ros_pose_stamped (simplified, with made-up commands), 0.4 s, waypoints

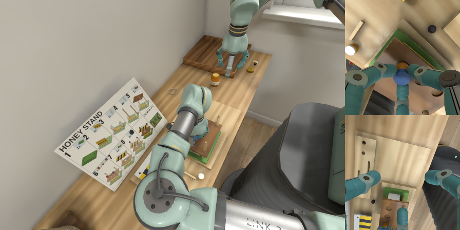R 465 -230 283, 0 0 -100, -96 28 0, 69, tips 0 -42 147, 37 22 146, -37 21 147. L 468 71 144, 0 0 -100, 95 -30 0, 19, tips 0 17 146, 15 -9 146, -16 -9 146. Base. Camera 328 350 728, 39 -46 -80, -84 -54 -10
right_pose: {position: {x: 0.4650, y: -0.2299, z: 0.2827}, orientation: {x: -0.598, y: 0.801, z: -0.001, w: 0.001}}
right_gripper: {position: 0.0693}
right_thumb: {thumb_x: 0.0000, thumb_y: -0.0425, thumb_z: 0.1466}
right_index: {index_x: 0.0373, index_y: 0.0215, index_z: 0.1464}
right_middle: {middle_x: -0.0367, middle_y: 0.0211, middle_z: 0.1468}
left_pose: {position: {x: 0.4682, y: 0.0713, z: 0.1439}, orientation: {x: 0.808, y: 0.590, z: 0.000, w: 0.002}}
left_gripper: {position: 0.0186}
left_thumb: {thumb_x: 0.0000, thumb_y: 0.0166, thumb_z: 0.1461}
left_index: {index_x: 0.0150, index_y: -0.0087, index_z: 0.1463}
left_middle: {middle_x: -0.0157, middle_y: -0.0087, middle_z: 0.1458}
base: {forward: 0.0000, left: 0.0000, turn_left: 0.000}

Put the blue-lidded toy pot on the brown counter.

right_pose: {position: {x: 0.4651, y: -0.2298, z: 0.2827}, orientation: {x: -0.598, y: 0.801, z: -0.001, w: 0.001}}
right_gripper: {position: 0.0699}
right_thumb: {thumb_x: 0.0000, thumb_y: -0.0428, thumb_z: 0.1466}
right_index: {index_x: 0.0376, index_y: 0.0218, index_z: 0.1465}
right_middle: {middle_x: -0.0374, middle_y: 0.0213, middle_z: 0.1465}
left_pose: {position: {x: 0.4679, y: 0.0716, z: 0.1367}, orientation: {x: 0.807, y: 0.591, z: 0.000, w: 0.002}}
left_gripper: {position: 0.0038}
left_thumb: {thumb_x: 0.0000, thumb_y: 0.0087, thumb_z: 0.1431}
left_index: {index_x: 0.0048, index_y: -0.0031, index_z: 0.1413}
left_middle: {middle_x: -0.0057, middle_y: -0.0023, middle_z: 0.1403}
